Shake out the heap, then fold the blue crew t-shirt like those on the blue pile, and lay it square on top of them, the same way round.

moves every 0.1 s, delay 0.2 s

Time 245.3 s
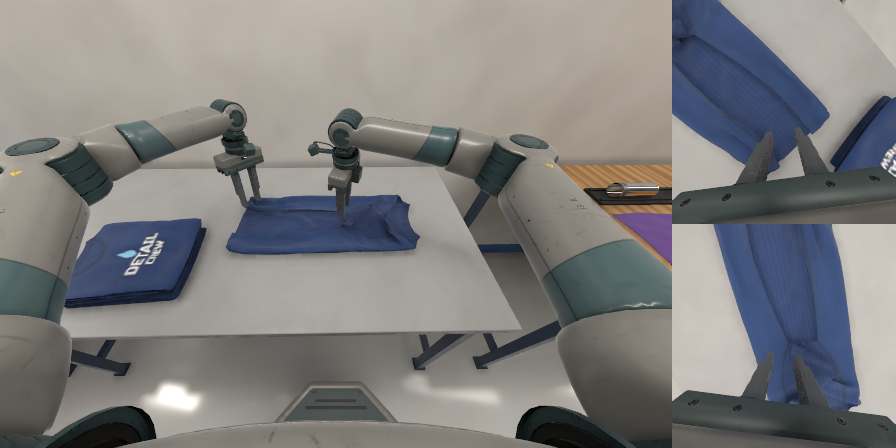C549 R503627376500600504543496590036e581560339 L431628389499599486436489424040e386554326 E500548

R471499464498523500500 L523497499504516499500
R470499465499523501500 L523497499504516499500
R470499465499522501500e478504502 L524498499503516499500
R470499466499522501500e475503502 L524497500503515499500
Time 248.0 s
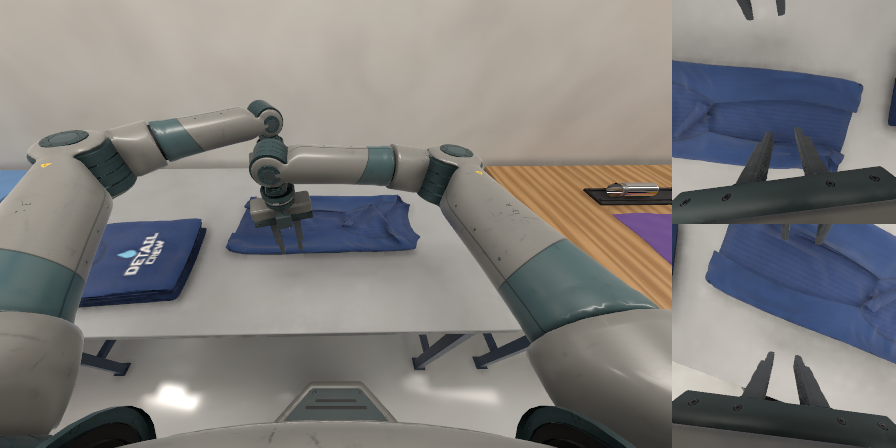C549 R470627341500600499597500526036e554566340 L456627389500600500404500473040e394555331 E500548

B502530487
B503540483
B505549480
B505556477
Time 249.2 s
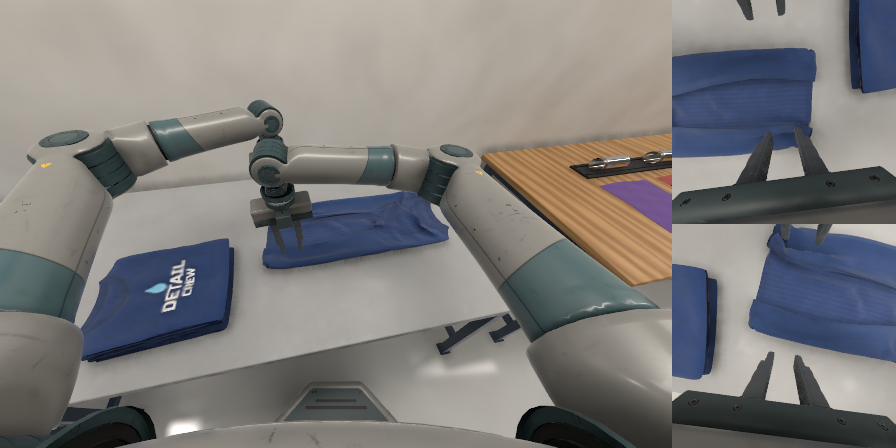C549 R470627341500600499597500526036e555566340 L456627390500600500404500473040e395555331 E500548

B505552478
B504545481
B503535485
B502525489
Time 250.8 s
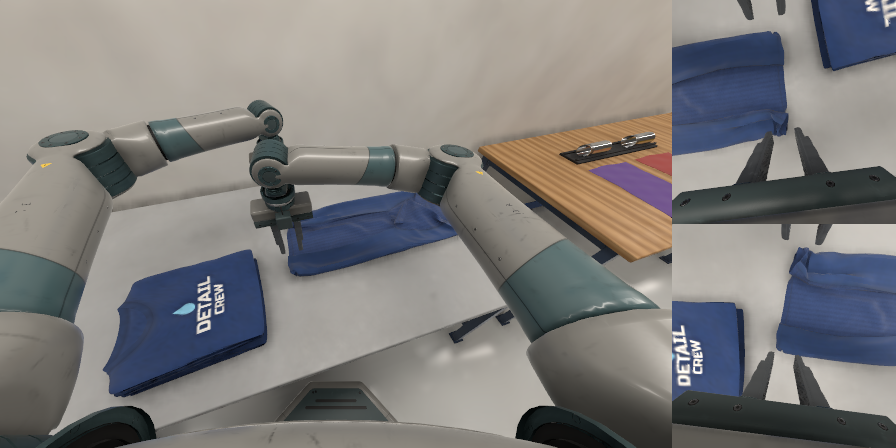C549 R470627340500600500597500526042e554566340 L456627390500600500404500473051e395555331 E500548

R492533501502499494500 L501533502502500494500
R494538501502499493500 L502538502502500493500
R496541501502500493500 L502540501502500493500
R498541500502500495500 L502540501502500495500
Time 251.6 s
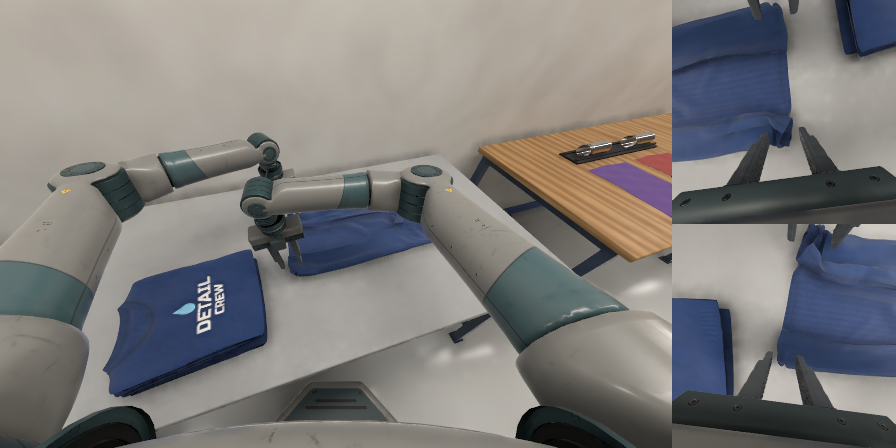C549 R467650341510599503596489527042e545577337 L457650391510599502404510473055e393569328 E500548

hold
hold
hold
hold
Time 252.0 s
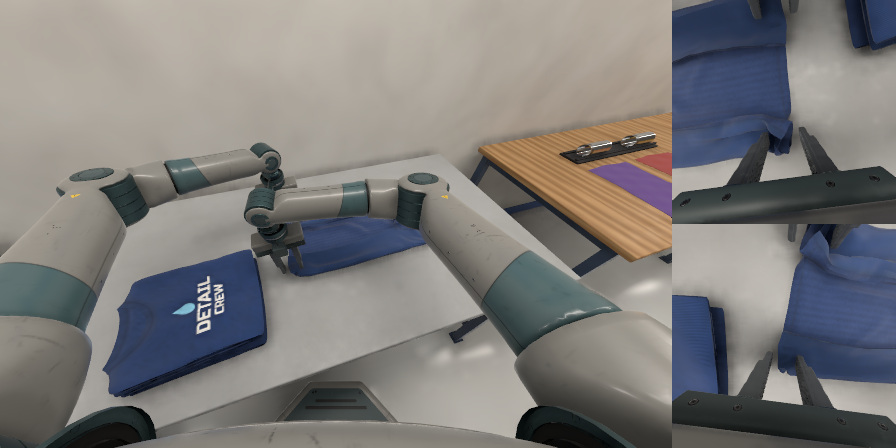C549 R467654341510599503596490527042e545579337 L457654391510599503404510473055e393571328 E500548

hold
R503500500 L503500499
R504501500 L504501500
R504501500 L504503500
R503501500 L503503500
R502501499 L502503499
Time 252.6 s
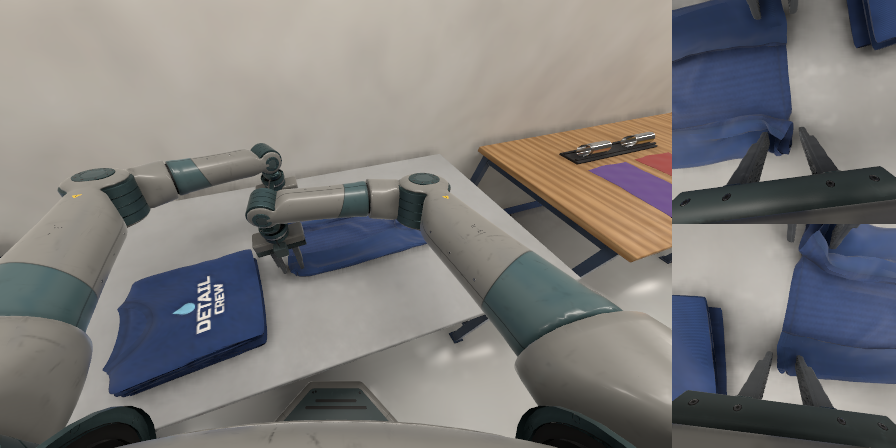C549 R467654341510599503596490527042e545579337 L458655391510599503404510473055e393571328 E500548

R501502499 L501503499
R501502499 L501503499
R501503499 L501503499
R501503499 L501503499
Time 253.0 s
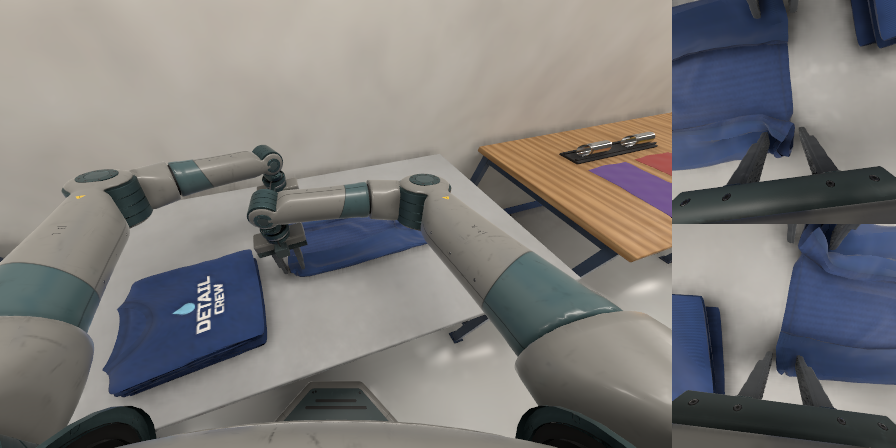C549 R468655341510599503596490527042e546580337 L458656391510599503404510473055e394572328 E500548

R501503499 L501503499
hold
hold
hold
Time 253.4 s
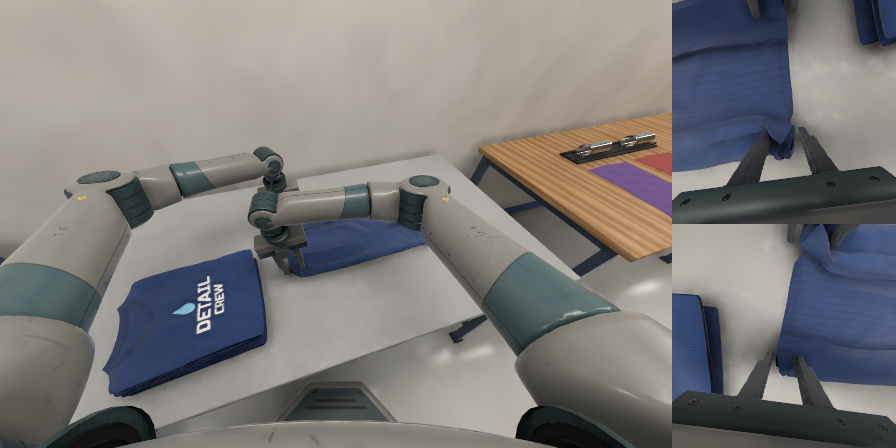C549 R468656341510599503596490527042e546581336 L458657391510599503404510473055e394572328 E500548

hold
R501499499500500500493 L501499499500500500493
hold
L501499499500500500493
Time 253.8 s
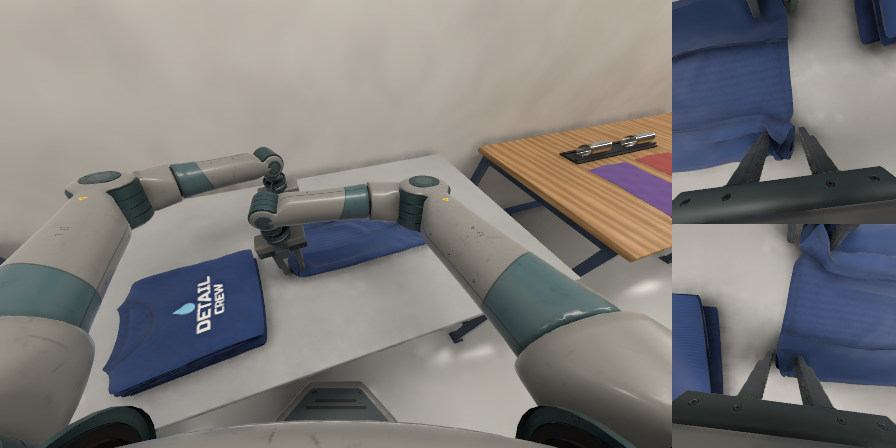C549 R468656341510599503596490527042e545581336 L458657391510599503404510473048e394573328 E500548

R501499499500500500493
R501500499 L501500499500500500493
R501502500500500500493 L501501499
R501503500 L501503499500500500493
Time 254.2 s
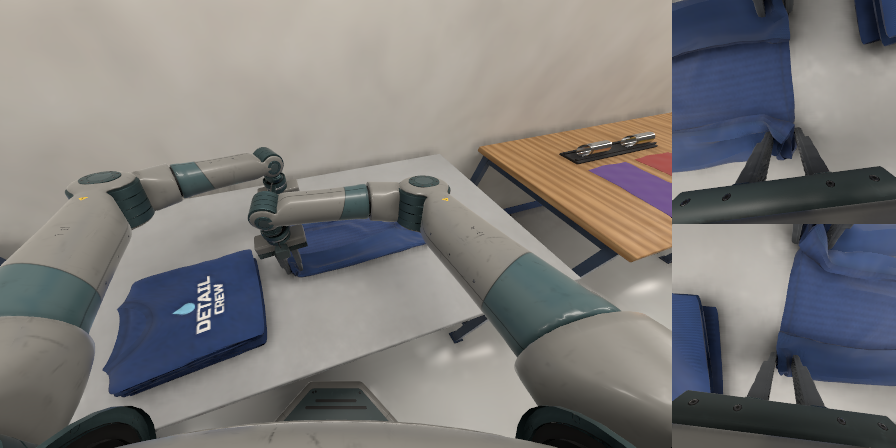C549 R468656341510599503596490527028e545581336 L458657391510599503404510473034e394573328 E500548

R501503499500500500493 L501503499
R501503499 L501504499500500500493
R501503499500500500494 L500503499
L500503499500500501493
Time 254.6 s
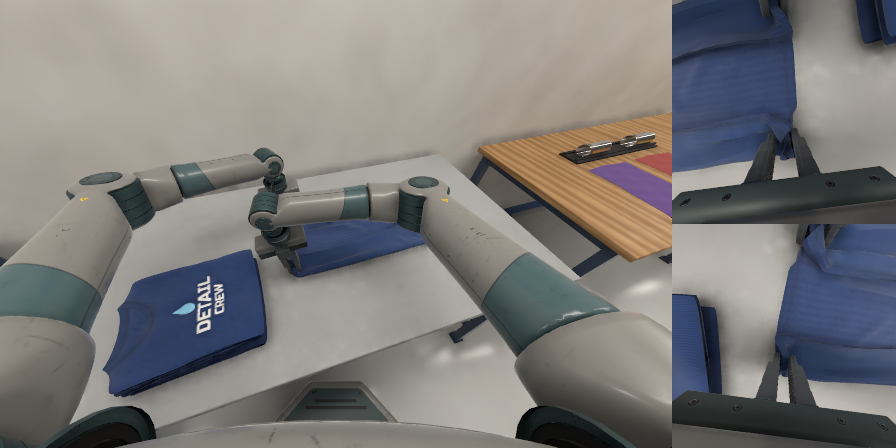C548 R468657342510599503596489527015e545581336 L458658392511599503404511473020e394573329 E500548

R501503499500500501497
R501502499 L499503498500500501494
R501502499500500501497
L499503498500500501497
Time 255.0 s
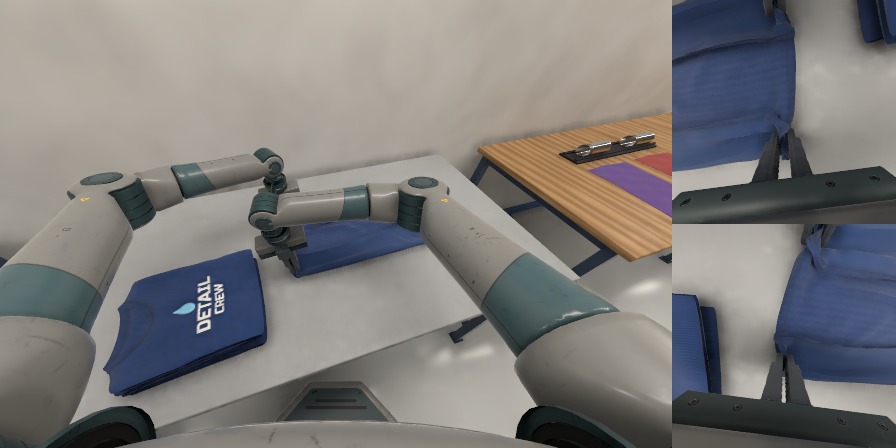C548 R468657342510599503596490527006e545581337 L458658392510599503404511473010e394573329 E500548

hold
L500503498499500501497
L500502498
R501502499500500500504
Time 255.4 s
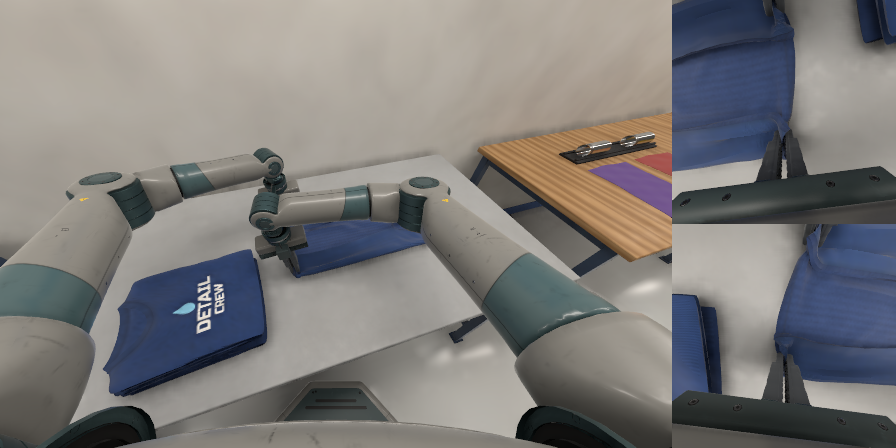C548 R468657342510599503596490526004e546581337 L458658392510599504404511474006e394573329 E500548

hold
L500503499
hold
hold
L500502498
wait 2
L500503499
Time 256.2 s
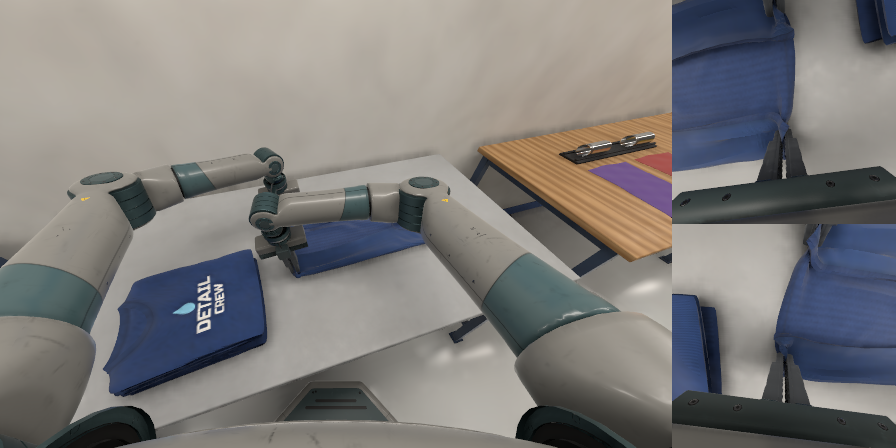C548 R468657342510599503596490526005e545581337 L458658392510599503404510473006e394573329 E500548

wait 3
R502495499 L500496499
R504488499 L501488499
R505477500500499500500 L502476500
R507467501 L504467500
R508461501 L504460500
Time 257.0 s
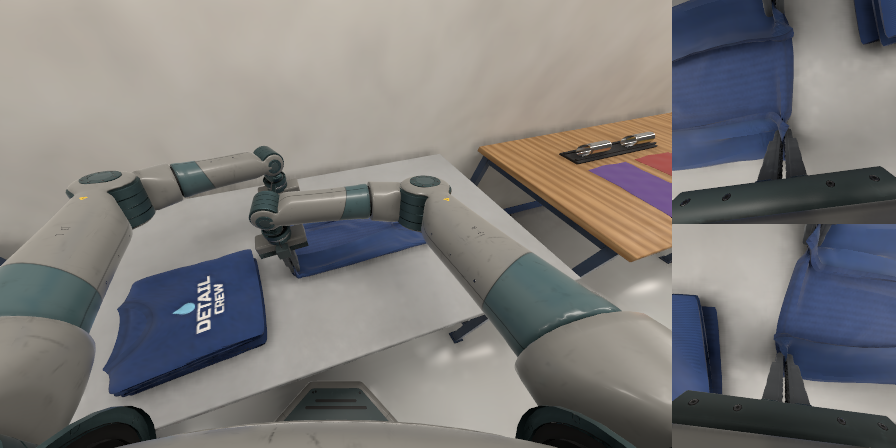C549 R469655342510599503596490527004e547580337 L458655391510599503404510473006e394572329 E500548

R508461500 L504459500500499500500
R507466500 L504465500
R505474500 L503473501
R503484500 L502484500500500500500
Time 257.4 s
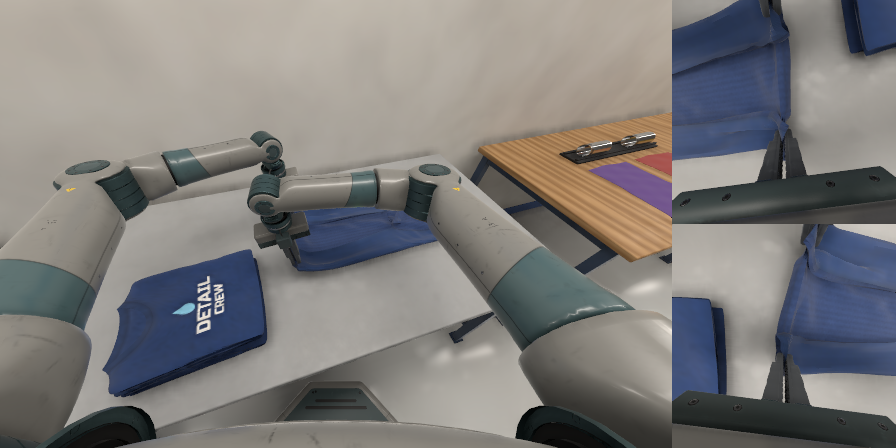C549 R471643342510599503596490527004e549574339 L459643392510599503404510473006e394566329 E500548

hold
hold
hold
hold
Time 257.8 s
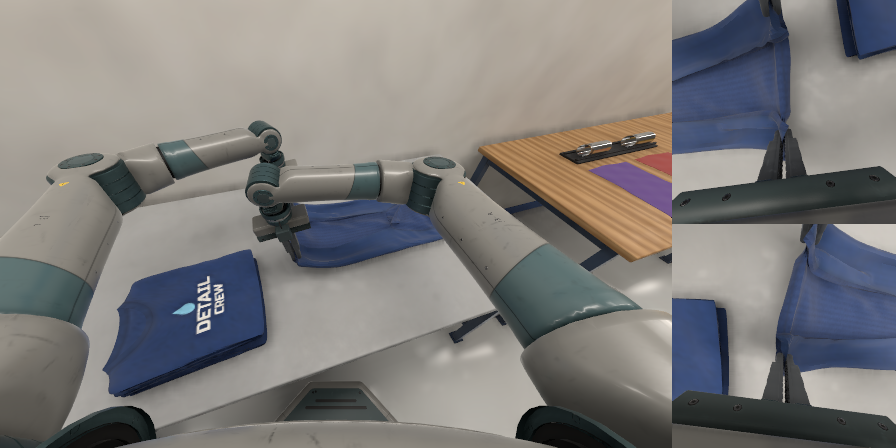C549 R471639343510599503596490527004e549571339 L460639392510599503404510473006e394564330 E500548

R501491499 L501491499e504493503
R501481499 L501481499500500501500
R500468500499500501500 L500468500
R500459500499500502500 L500459499499500502500
R500454500499500502500e502473504 L500453500
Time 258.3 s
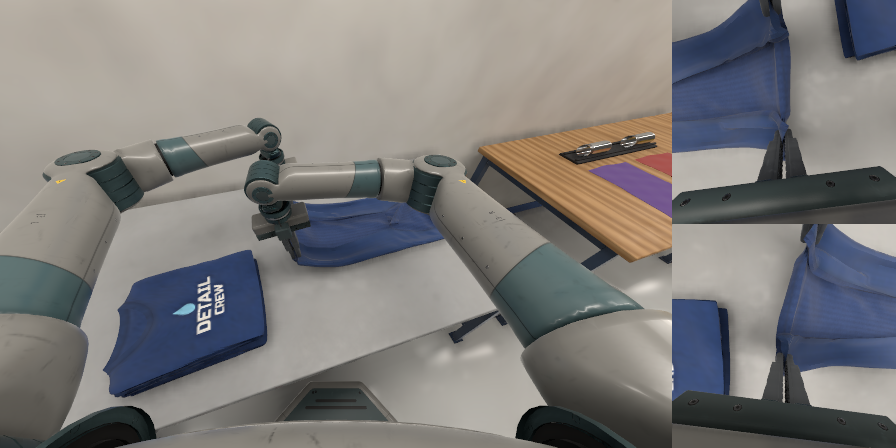C549 R471635343510599503596490527004e549569339 L460635392509600503404510473006e394561330 E500548

R500451500499500502500e502463504 L500451500499500502500
R500451500e503453504 L500450500499500502500
R500450500499500502500e501465503 L500449500500501503500e508472504
R500450500499500502500e502464501 L500450499e508472503
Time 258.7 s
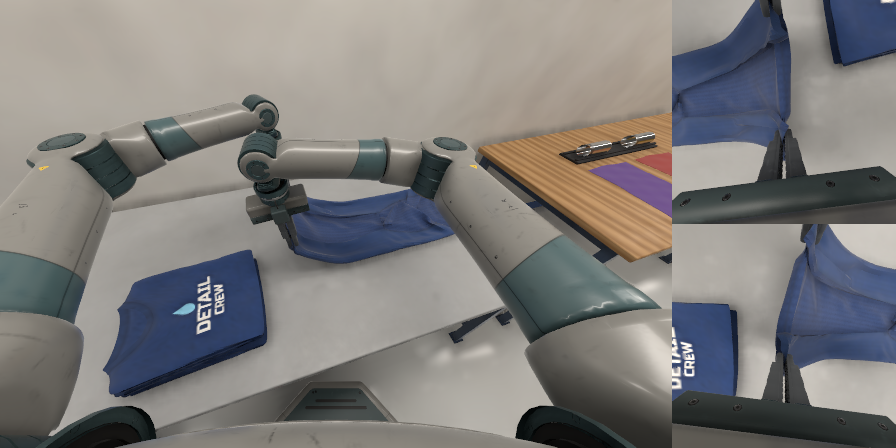C549 R471620343508600502596492527004e550558341 L459620393508600502404508473006e394553330 E500548

R500450500499500502500e502466499 L500449500500500503500
R500450500500500502500e503455498 L500450500499500502500
R499452500499500502500e503458497 L500452500499500502500
R500458500e502465497 L501457500
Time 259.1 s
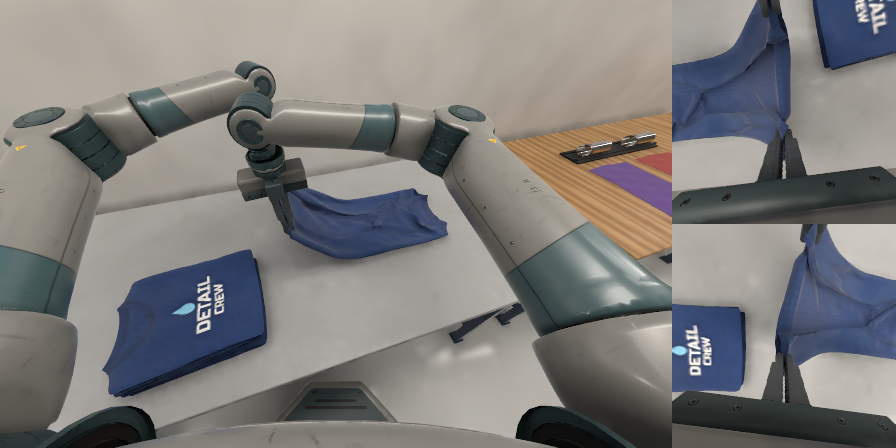C549 R470603343505600501596494527004e551545341 L459603393505600502404505473006e396543331 E500548

R500468499e501477497 L501468499500500502500
R501481499500500501500 L501480499
hold
hold
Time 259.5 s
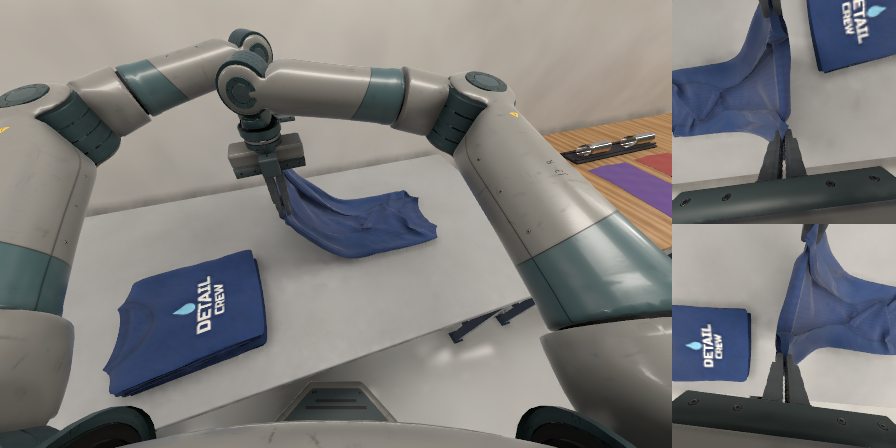C549 R470593344504600500596496527004e551536340 L459593393504600501404504473006e398537331 E500548

hold
L501498498500500500500
hold
hold
L501499499
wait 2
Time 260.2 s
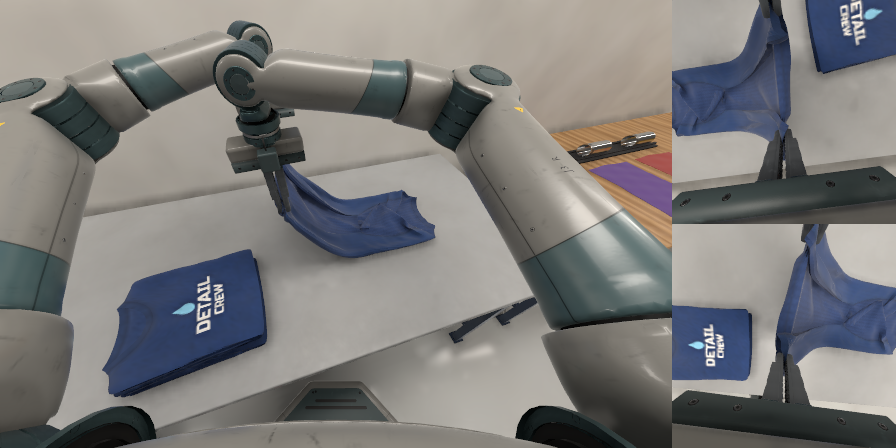C549 R470592344504600501596496527004e552535340 L459592393503600501404504473006e398537331 E500548

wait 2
R503505499500500501500 L502505499500500501500
R505512499499500503500 L503512499499500503500
R508522500499500505500 L505522499499500505500
R511529501498501506500 L507529500498500506500
R512533501498501507500 L507533499498500507500
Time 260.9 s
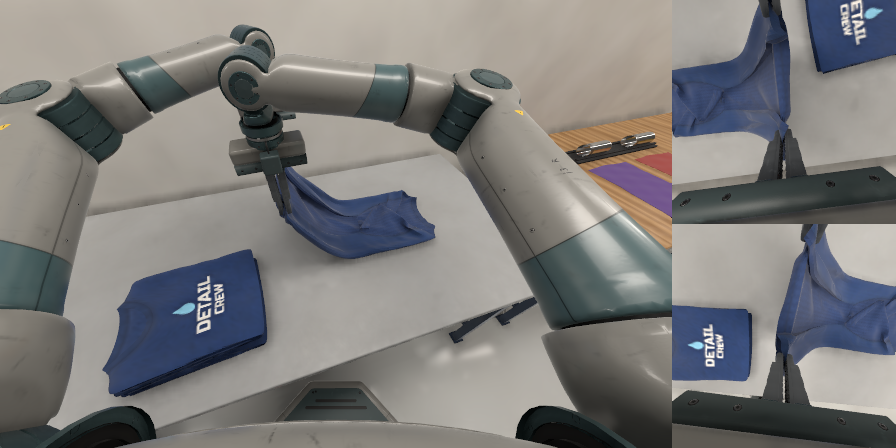C549 R471595344501600500596499527004e555538340 L459595394501600500404501473006e400538332 E500548

R512533501498500507500 L507534499498500507500
R510529500499500506500 L506528499499500506500
R508522499499500505500 L504521499499500504500
R505513499 L503512499500500503500
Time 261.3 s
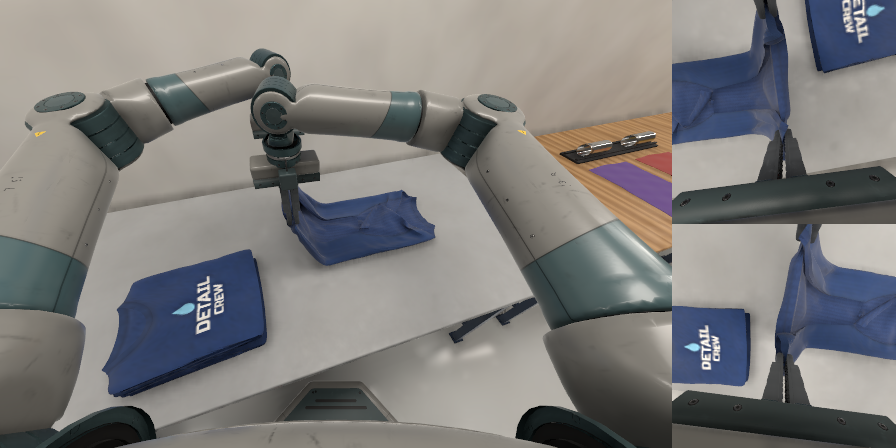C549 R474606344494600498596506527004e562547341 L461606393494600498404494473006e405543334 E500548

hold
hold
hold
hold
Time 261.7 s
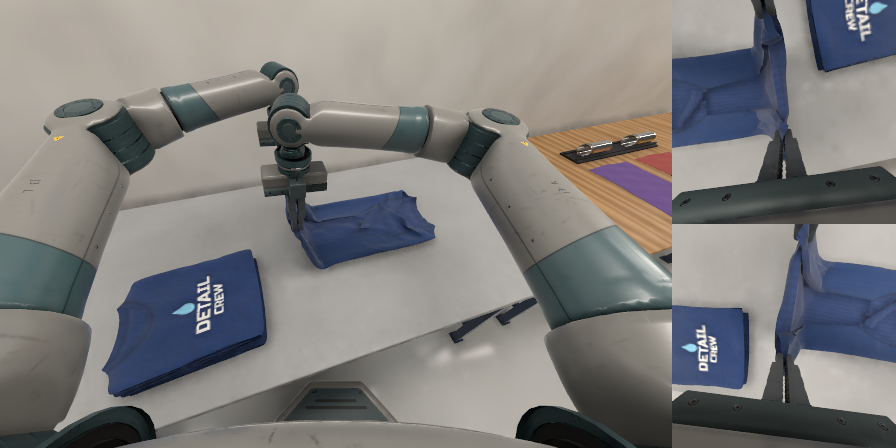C549 R475609345492600498596509527004e565550341 L462609394491600498404491473006e407545335 E500548

hold
B501496500
B504487500
B508475501
B511464501
B514454500
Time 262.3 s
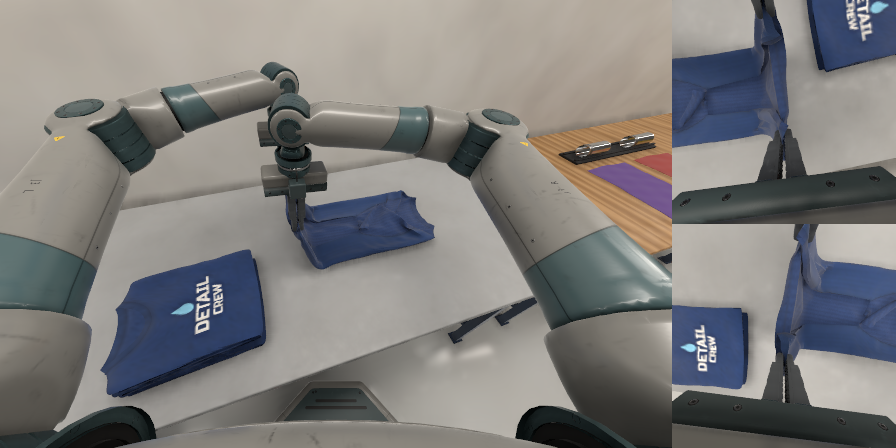C548 R476609345492600498596508527004e569550342 L462609394492600498404492473006e410545336 E500548

B517446500
B519440501
B520436501
B520434501
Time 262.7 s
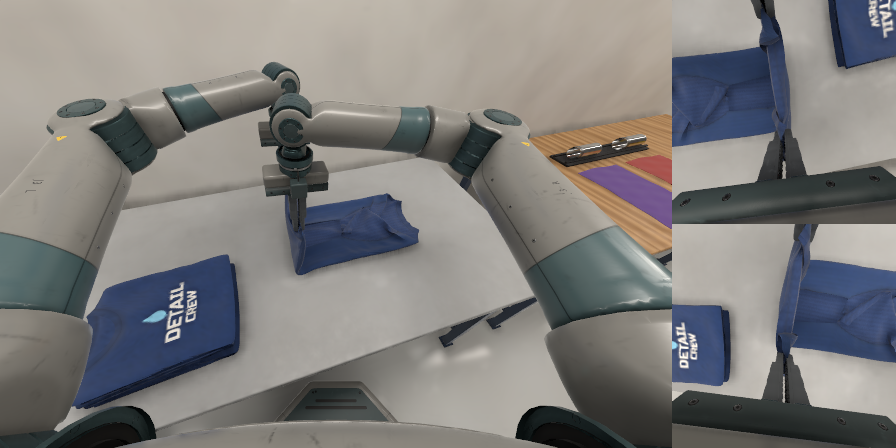C549 R476609345492600498596509527004e569550342 L462609394491600498404491473006e411545337 E500548

B520434501
B520436501
B519440500
B516447500
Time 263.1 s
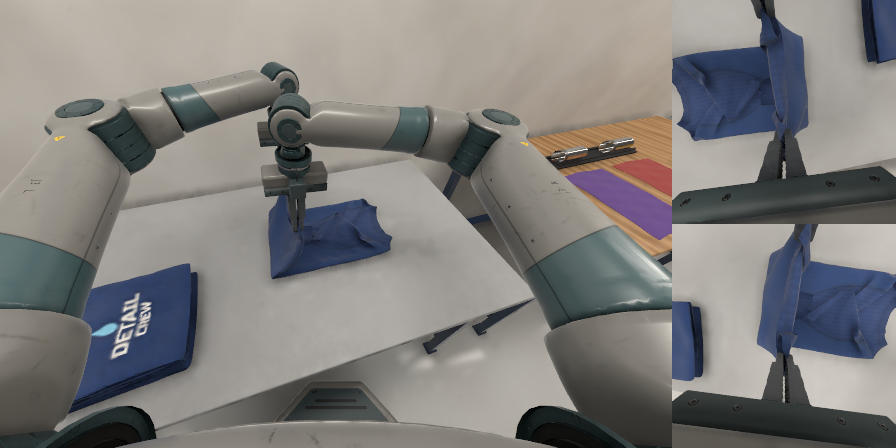C549 R475609345492600497596509527004e568550342 L462609394491600498404491473006e410545336 E500548

B514455500
B511465500
B508475500
B504487500
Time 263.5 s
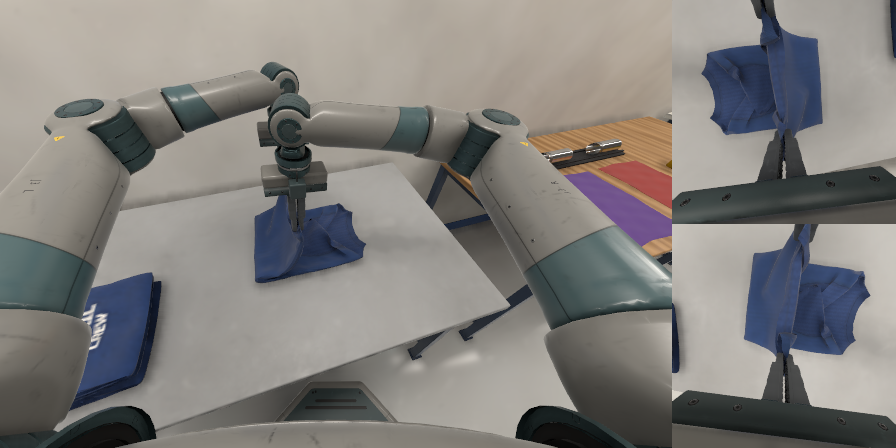C549 R475609344491600497596509527004e566550341 L461609393491600498404491473006e407544336 E500548

L497499498500500499500
hold
hold
hold
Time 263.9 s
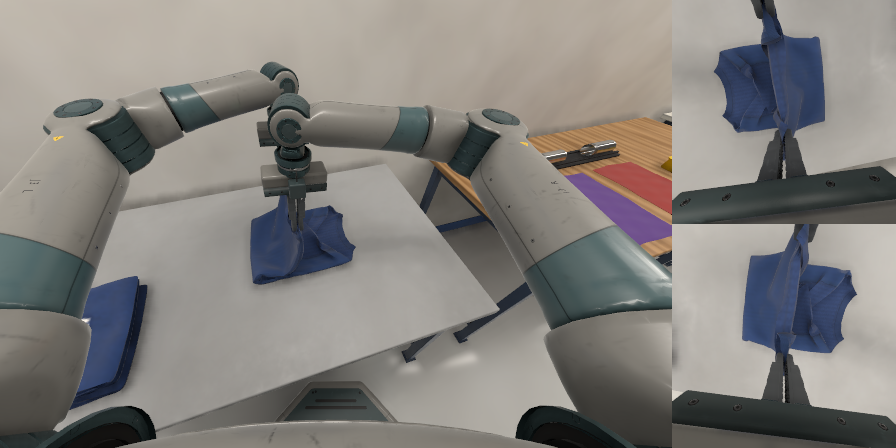C549 R475609344491600497596509527004e564550341 L461609393491600498404491473006e406545335 E500548

hold
hold
L501499499
hold
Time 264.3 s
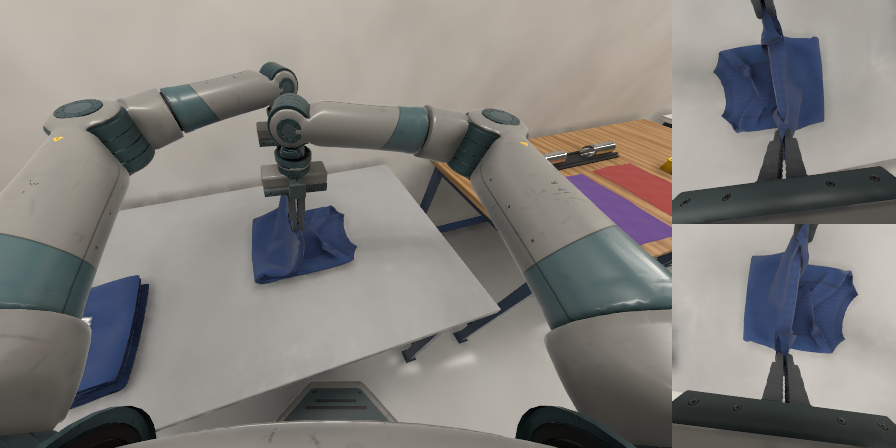C549 R475609345492600497596509527004e565550341 L462609394492600498404492473006e406545335 E500548

hold
hold
hold
R507504501 L506504500
